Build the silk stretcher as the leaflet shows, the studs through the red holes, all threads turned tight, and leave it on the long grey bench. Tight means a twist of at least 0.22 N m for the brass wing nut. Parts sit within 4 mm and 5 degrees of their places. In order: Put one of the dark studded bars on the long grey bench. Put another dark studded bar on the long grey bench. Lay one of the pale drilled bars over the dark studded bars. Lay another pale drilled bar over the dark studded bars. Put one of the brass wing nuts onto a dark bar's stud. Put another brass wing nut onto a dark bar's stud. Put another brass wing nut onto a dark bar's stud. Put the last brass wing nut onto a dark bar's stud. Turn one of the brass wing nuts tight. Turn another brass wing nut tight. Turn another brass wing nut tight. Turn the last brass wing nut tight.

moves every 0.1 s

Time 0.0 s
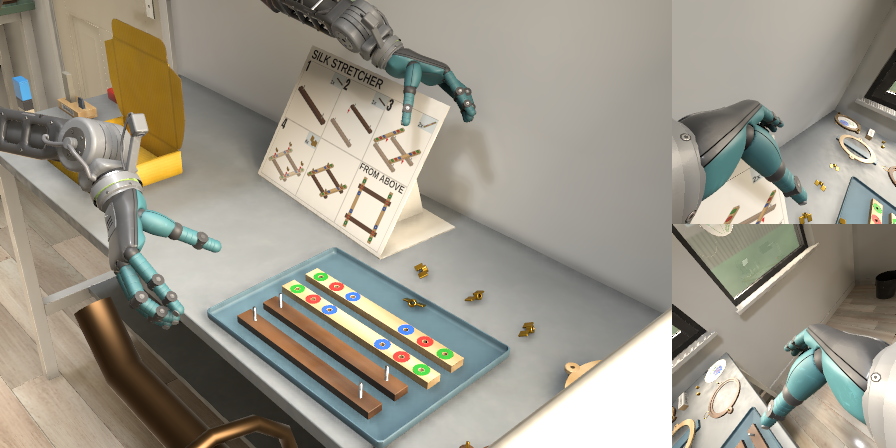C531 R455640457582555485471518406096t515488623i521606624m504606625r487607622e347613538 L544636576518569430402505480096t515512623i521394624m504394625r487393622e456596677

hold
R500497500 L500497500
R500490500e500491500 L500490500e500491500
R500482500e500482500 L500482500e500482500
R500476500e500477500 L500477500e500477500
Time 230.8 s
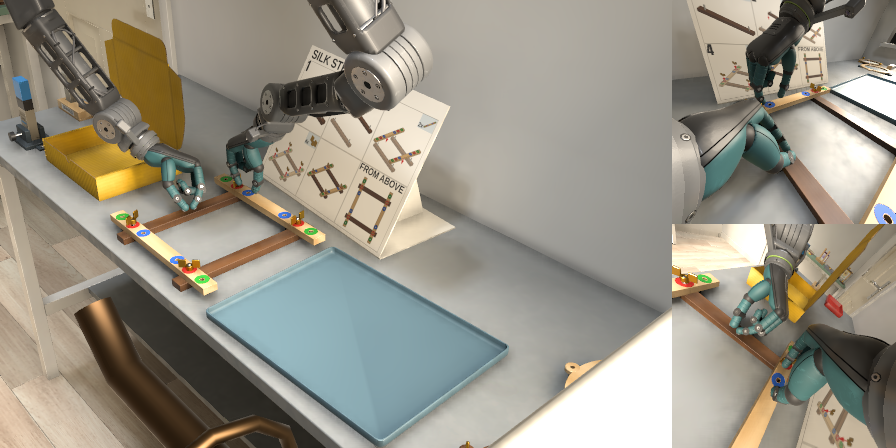C531 R452688609500600500426500567020t515521624i515569625m506543574r490540566e517598528 L427694599522578442406501465000t520463623i517447622m507456573r490459565e347584635

R482500512i501500500
R492500517
R501500518i500506501
R512499515i499507501
R517499510i499508501
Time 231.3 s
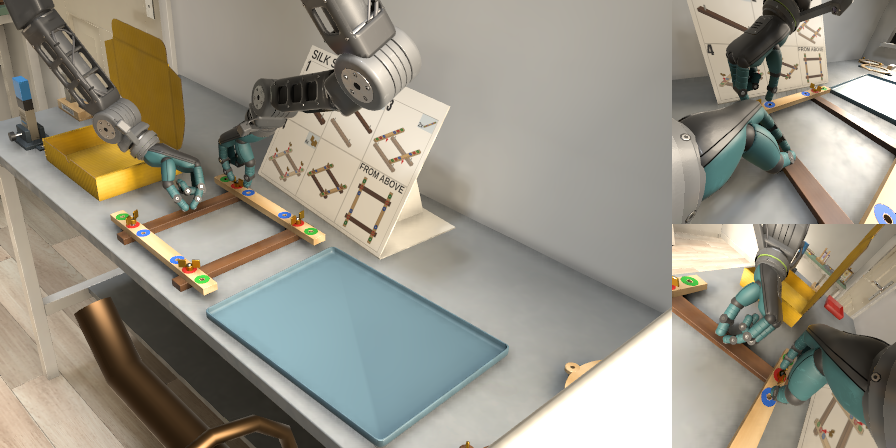C531 R449688615500600499425500566019t515522624i516568625m506544575r490540566e515600534 L427694599522578442406501465000t520463623i517447622m507456573r490459565e347584635

R508499504i498507501
R497500500i498503500
R493500498
R496500499i500498500
Ri500497500
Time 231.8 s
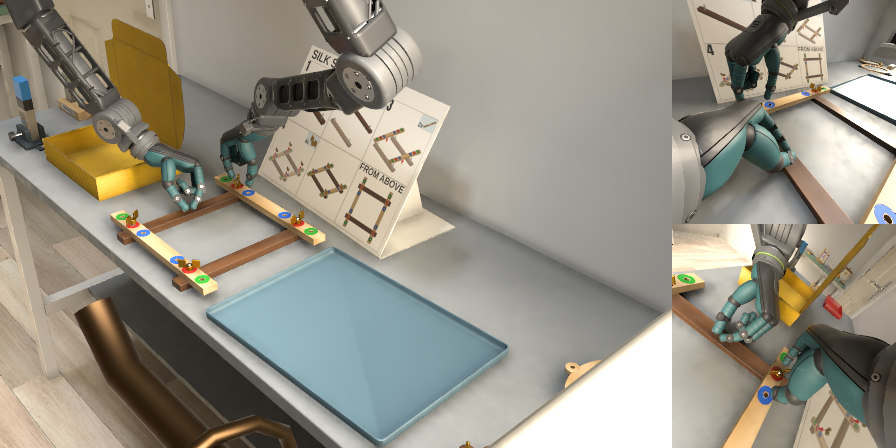C531 R450688616500600500425500567023t515522624i515575626m506544575r490540566e515600534 L427694599522578442406501465000t520463623i517447622m507456573r490459565e347584635

hold
R500500500t500503501i500494500
R497500502i500494500
R495500504t499509500i500494500
R496501503t499505500i500494500
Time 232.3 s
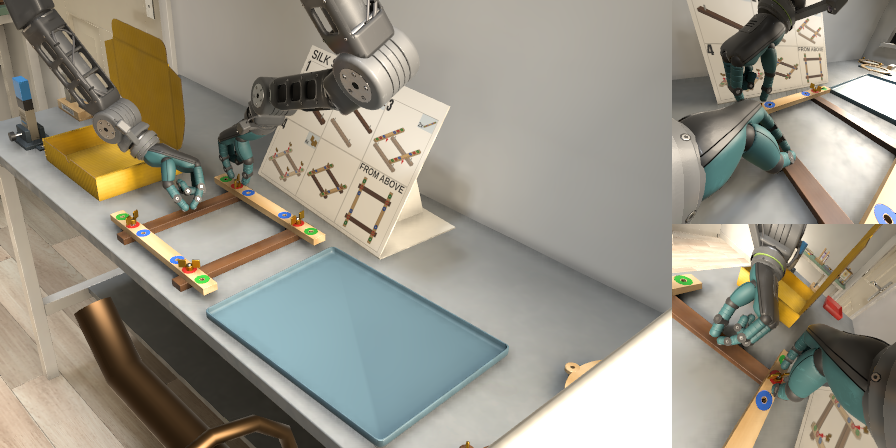C531 R448688617500600500425500567013t515527625i515567626m506543574r490540566e514600535 L427694599522578442406501465000t520463623i517447622m507456573r490459565e347584635

Rt500505500i500495500
Rt501503499i501495499
Rt501511497i502488497m500500497r500500498
Rt500501500i500499500m500500499r500500499
R500500500500501500500i499503501m500500501r500500501
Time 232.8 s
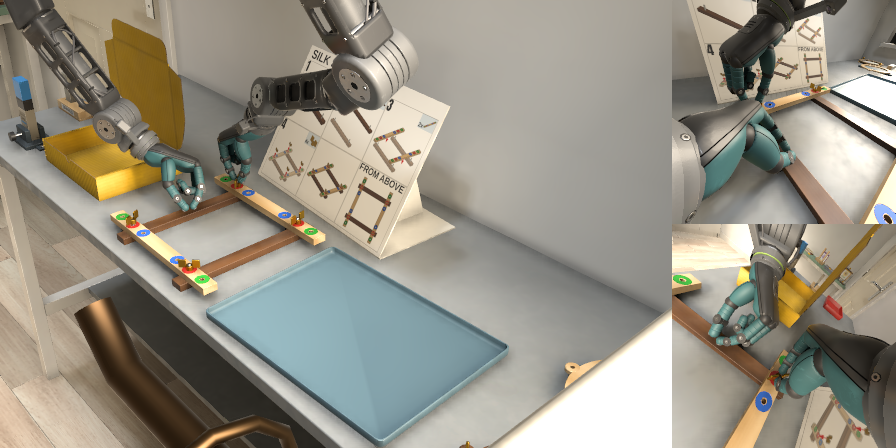C531 R448688617500600500425500567000t516535623i516558624m506544573r490540565e514601536 L427694599522578442406501465000t520463623i517447622m507456573r490459565e347584635

R500500500500511500500i499506501r500500501
R500500499500522500500i500502500m500500501
R499500498500530500500
R500500499500535500500
R500501498500537500500
